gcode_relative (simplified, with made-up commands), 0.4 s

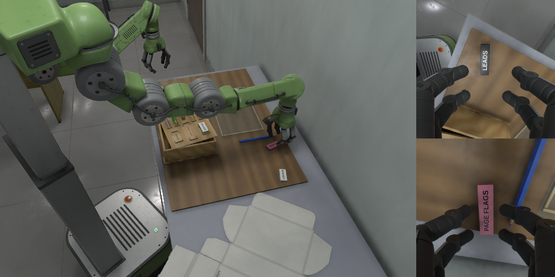R 608 -436 60, 0 0 -100, 29 96 0, 33, tips 18 -24 147, 18 25 146, -18 25 146, -18 -24 146. L 500 188 131, 0 0 -100, 100 -8 0, 53, tips 19 40 147, 18 -29 147, -18 -28 147, -18 31 147. Base. Camera -159 -833 964, 46 48 -74, 72 -69 0

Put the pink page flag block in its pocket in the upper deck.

T1 G91 G1 X0.0 Y0.0 Z0.0 A0.0 B0.0 C0.0 S33.1
T2 G91 G1 X0.4 Y0.3 Z-31.9 A0.0 B0.0 C0.0 S29.4
T2 M100 (thumb) 0.0 -12.3 0.0
T2 M100 (index) 0.0 4.1 -0.5
T2 M100 (middle) 0.0 3.8 -0.5
T2 M100 (ring) 0.0 -5.6 -0.5
